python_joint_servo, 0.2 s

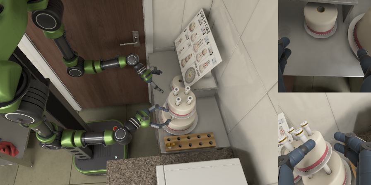R joints 5 -19 116 93 -46 22, 559 -161 273, 99 6 -11, 3 -95 -32, 34, tips 0 -26 145, 12 25 146, -12 25 146. L joints 1 -8 104 48 -63 61, 570 149 107, 71 -2 -70, -3 -100 0, 126, tips 0 72 146, 12 -71 146, -12 -71 146. Torso joints 755. Base. Camera 463 -544 1164, -3 51 -86, 99 -7 -8
right.servo_j([0.084, -0.329, 2.027, 1.618, -0.802, 0.377])
right.gripper.move(0.034)
right.move_thumb(0.000, -0.026, 0.145)
right.move_index(0.012, 0.025, 0.146)
right.move_middle(-0.012, 0.025, 0.146)
left.servo_j([0.013, -0.133, 1.824, 0.842, -1.105, 1.058])
left.gripper.move(0.126)
left.move_thumb(0.000, 0.072, 0.146)
left.move_index(0.012, -0.071, 0.146)
left.move_middle(-0.012, -0.071, 0.146)
torso.move(0.755)
base.move(0.000, 0.000, 0.000)

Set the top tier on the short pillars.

right.servo_j([0.084, -0.328, 2.026, 1.617, -0.802, 0.378])
left.servo_j([-0.032, -0.104, 1.772, 0.813, -0.934, 1.083])
